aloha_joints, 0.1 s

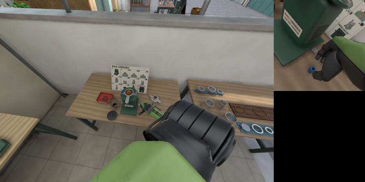R joints -15 22 84 -37 37, 372 -351 59, 0 0 -100, 91 -42 0, 32, tips 15 23 124, 24 71 126, 6 70 125, -10 40 66. Torso joints 887. Base. Head -40 53. Camera 107 -48 893, 46 -38 -80, -64 -77 0
[-0.267, 0.388, 1.472, -0.644, 0.649, 0.34, 0.015, 0.023, 0.124, 0.024, 0.071, 0.126, 0.006, 0.070, 0.125, -0.010, 0.040, 0.066, 0.887, 0.000, 0.000, 0.000, -0.699, 0.929]

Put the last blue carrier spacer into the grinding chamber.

[-0.262, 0.386, 1.450, -0.625, 0.643, 0.34, 0.015, 0.024, 0.124, 0.024, 0.071, 0.126, 0.006, 0.070, 0.125, -0.010, 0.040, 0.066, 0.887, 0.000, 0.000, 0.000, -0.696, 0.929]
